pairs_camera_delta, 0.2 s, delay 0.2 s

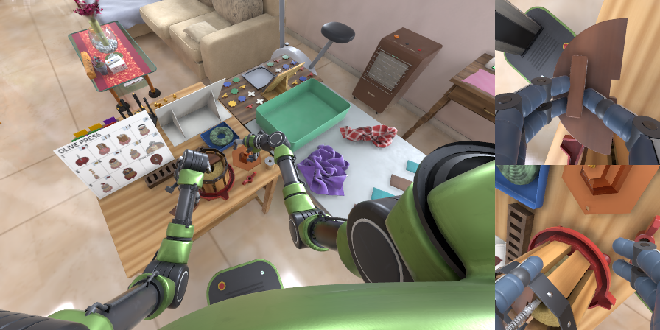R -23 -58 984, -40 30 87, 81 55 19, 67, tips 0 -43 145, 12 42 147, -12 42 147. L -235 144 827, -4 81 58, -76 -40 51, 8, tips 0 12 144, 12 -14 146, -12 -13 146. Base. Camera 1757, 0 -51 -86

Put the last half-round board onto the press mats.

R: position x=+0 y=+0 z=+0 grip=+1 thumb thumb_x=+0 thumb_y=+0 thumb_z=+0 index index_x=+0 index_y=+0 index_z=+0 middle middle_x=+0 middle_y=+0 middle_z=+0 | L: position x=+46 y=-81 z=-1 rotation rx=-0.8 ry=+4.8 rz=+7.9 grip=-8 thumb thumb_x=+0 thumb_y=-18 thumb_z=-10 index index_x=+0 index_y=+17 index_z=-7 middle middle_x=+0 middle_y=+15 middle_z=-6 | base forward=+0 left=+0 turn_left=+0.0
